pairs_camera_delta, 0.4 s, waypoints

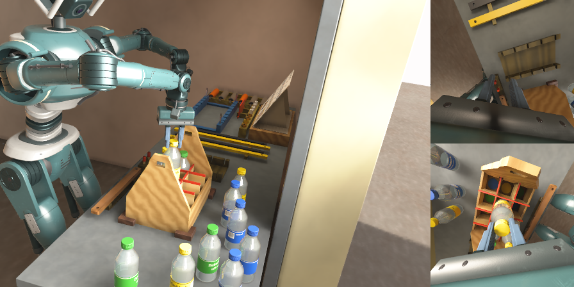R -135 1 1266, -12 91 40, -96 1 -29, 29. L -168 -158 1655, -12 91 40, 71 36 -60, 32. Base. Camera 1539, 12 -91 -40

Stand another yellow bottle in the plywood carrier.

R: position x=-9 y=+62 z=+28 rotation rx=+0.0 ry=-0.1 rz=+0.1 grip=-6 | L: position x=+0 y=+0 z=+0 | base forward=+0 left=+0 turn_left=+0.0
